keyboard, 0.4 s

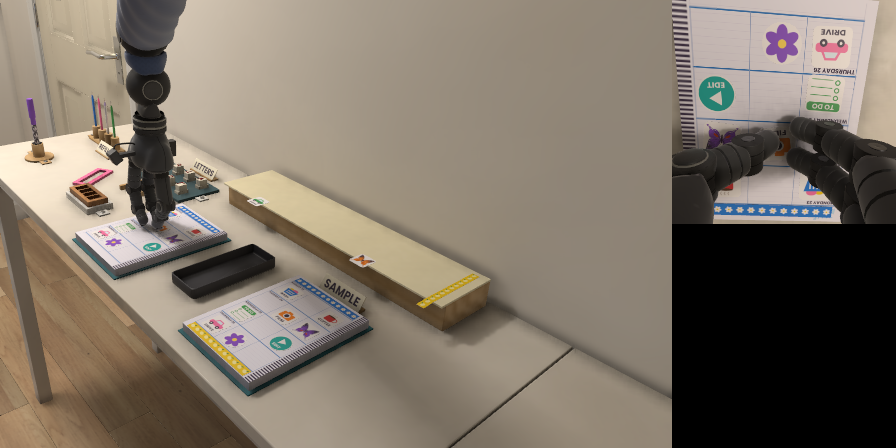R -335 539 1082, -5 100 0, -68 -3 74, 7, tips 0 -16 177, 15 14 179, -15 13 178. Camera 530, 2 44 90, 100 -5 0

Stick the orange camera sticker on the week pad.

> a6 f4 w9 k7 q1 l4
